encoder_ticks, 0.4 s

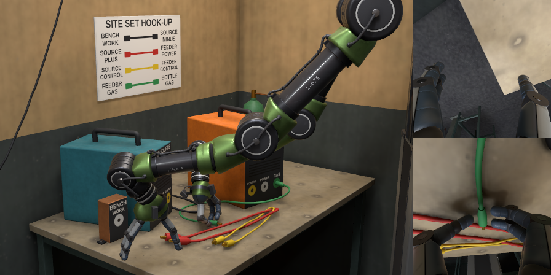R joints 1 18 57 37 -84 100, 506 -163 7, -29 -3 -96, -20 -98 9, 27, tips 0 -22 130, 12 21 130, -12 22 131. L joints 4 34 45 19 -114 30, 599 222 83, 2 -1 -100, -85 -52 -1, 126, tips 0 75 145, 12 -74 147, -12 -74 147. Torso joints 754. Base. Camera 204 1508 712, 18 -95 -24, -98 -19 0
2054,2253,2701,2472,1094,3191,27,0,-22,130,12,21,130,-12,22,131,2093,2441,2559,2268,755,2384,126,0,75,145,12,-74,147,-12,-74,147,754,0,0,2048

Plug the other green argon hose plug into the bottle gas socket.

2054,2252,2696,2473,1097,3188,25,0,-21,129,12,20,130,-12,21,130,2093,2440,2559,2268,755,2384,126,0,75,145,12,-74,147,-12,-74,147,754,0,0,2048
